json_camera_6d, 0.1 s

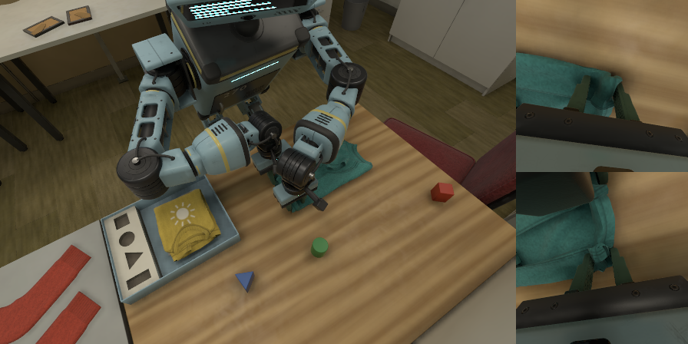R 64 18 816, 23 63 74, -88 46 -12, 28. L 111 93 766, 12 50 86, -88 46 -15, 36. Base. Camera 1456, -6 -56 -83
{"right": {"position": [0.064, 0.018, 0.816], "rotation": [0.418, 0.623, -0.661, -0.880, 0.458, -0.124], "gripper": 0.028}, "left": {"position": [0.111, 0.093, 0.766], "rotation": [0.466, 0.737, -0.490, -0.877, 0.457, -0.147], "gripper": 0.036}, "base": [0.000, 0.000, 0.000]}

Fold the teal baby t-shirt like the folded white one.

{"right": {"position": [0.067, 0.018, 0.820], "rotation": [0.416, 0.630, -0.656, -0.878, 0.467, -0.109], "gripper": 0.023}, "left": {"position": [0.116, 0.092, 0.769], "rotation": [0.474, 0.732, -0.489, -0.869, 0.477, -0.129], "gripper": 0.029}, "base": [0.000, 0.000, 0.000]}
